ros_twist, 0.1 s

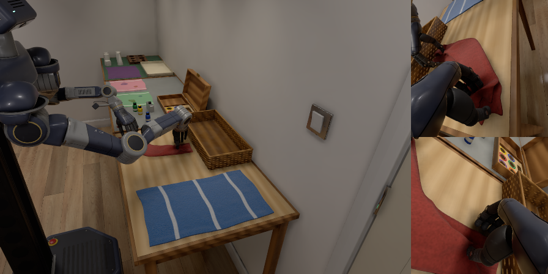R 599 97 798, 0 0 -100, 22 97 0, 41, tips 15 15 124, 21 71 125, 4 72 125, -12 72 121, -28 74 109. L 373 245 798, 2 -3 -100, -50 87 -4, 38, tips 15 -23 124, 21 -77 125, 4 -76 125, -12 -72 122, -28 -74 109. Base. Camera 280 -1014 1507, 34 80 -50, 93 -37 4

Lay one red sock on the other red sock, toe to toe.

right_twist: {linear: {x: 0.000, y: 0.000, z: 0.000}, angular: {x: 0.00, y: 0.00, z: 0.00}}
right_gripper: {position: 0.036}
right_thumb: {thumb_x: 0.001, thumb_y: 0.029, thumb_z: 0.000}
right_index: {index_x: 0.000, index_y: 0.000, index_z: 0.000}
right_middle: {middle_x: 0.000, middle_y: 0.000, middle_z: 0.000}
right_ring: {ring_x: 0.000, ring_y: 0.000, ring_z: 0.000}
right_little: {little_x: 0.000, little_y: 0.000, little_z: 0.000}
left_twist: {linear: {x: 0.000, y: 0.000, z: 0.000}, angular: {x: 0.00, y: 0.00, z: 0.00}}
left_gripper: {position: 0.034}
left_thumb: {thumb_x: 0.000, thumb_y: 0.000, thumb_z: 0.000}
left_index: {index_x: 0.001, index_y: 0.017, index_z: 0.000}
left_middle: {middle_x: 0.000, middle_y: 0.012, middle_z: 0.002}
left_ring: {ring_x: 0.000, ring_y: 0.000, ring_z: 0.000}
left_little: {little_x: 0.000, little_y: 0.000, little_z: 0.000}
cmd_vel: {linear: {x: 0.000, y: 0.000}, angular: {z: 0.00}}
